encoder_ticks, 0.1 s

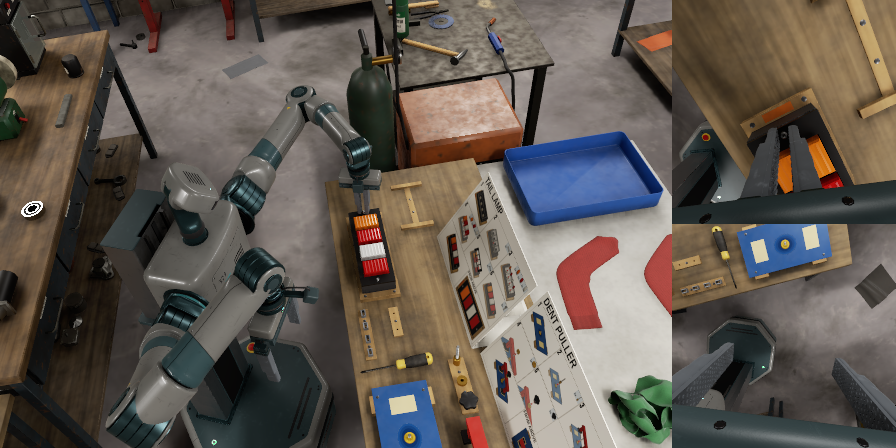R joints 148 48 -101 100 -45 115 -122, 417 -298 446, 0 0 -100, 0 -100 0, 128. L joints 128 85 -119 134 98 -94 142, 381 434 78, 0 0 -100, 100 6 0, 13. Torso joints 628. Base. Camera 805 -856 1541, -25 62 -75, 96 26 -11
3734,2597,901,3183,1540,3355,662,128,3503,3016,689,3576,3160,984,3663,13,628,0,0,2048

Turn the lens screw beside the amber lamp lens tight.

3734,2597,901,3183,1540,3355,662,128,3502,3016,689,3575,3160,984,3663,0,628,0,0,2048
